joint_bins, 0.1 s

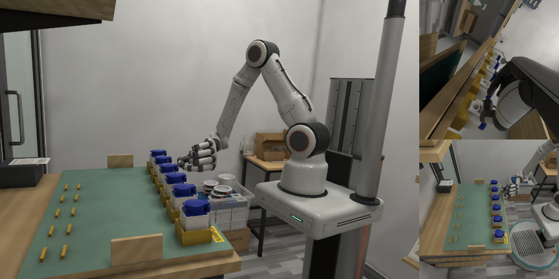R joints 75 31 126 26 116 77, 414 -252 73, 99 5 -13, -5 100 1, 2, tips 24 48 155, 26 81 157, 9 62 106, -14 57 94, -30 56 84. Torso joints 471. Base. Camera 829 684 380, -48 -85 -19, -87 48 5

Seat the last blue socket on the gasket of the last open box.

128 134 131 143 128 127 0 129 126 126 128 125 126 128 128 127 128 128 127 128 128 128 128 128 128 128
